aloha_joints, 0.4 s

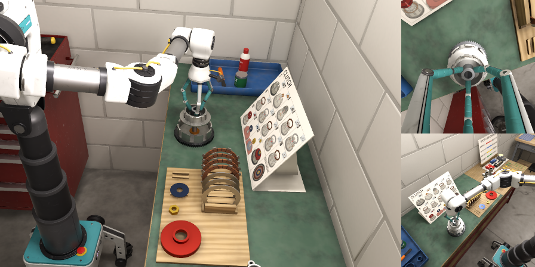R joints 76 -10 -89 69 77 -88 -137, 542 228 124, -2 0 -100, -80 -60 2, 28, tips 0 -20 198, 17 11 198, -18 11 199. Torso joints 499. Base. Camera 531 -932 977, 2 77 -64, 100 2 7
[1.333, -0.177, -1.559, 1.205, 1.352, -1.542, -2.395, 0.16, 0.000, -0.020, 0.198, 0.017, 0.011, 0.198, -0.018, 0.011, 0.199, 0.499, 0.000, 0.000, 0.000]

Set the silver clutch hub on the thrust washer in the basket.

[1.290, -0.189, -1.587, 1.165, 1.321, -1.502, -2.415, 0.18, 0.000, 0.010, 0.187, -0.023, -0.013, 0.176, 0.025, -0.015, 0.175, 0.499, 0.000, 0.000, 0.000]
